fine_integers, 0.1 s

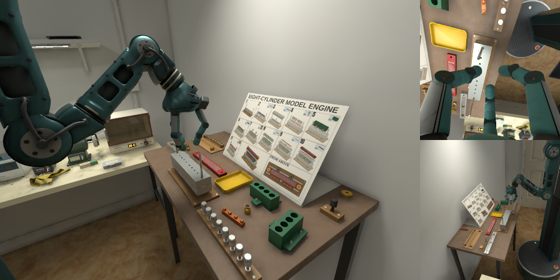R 316 -153 198, 2 0 -100, -56 83 -1, 34, tips 0 -25 152, 22 13 152, -22 13 153. Base. Camera -116 -415 395, 85 38 -37, 38 -92 -7
31596,-15284,19751,-9147,29863,-71,3421,0,-2481,15245,2207,1274,15244,-2245,1296,15252,0,0,0

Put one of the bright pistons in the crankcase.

28574,-18589,21245,-6947,30625,-12,2793,0,-2181,15145,1907,1074,15144,-1945,1096,15152,-21,0,1
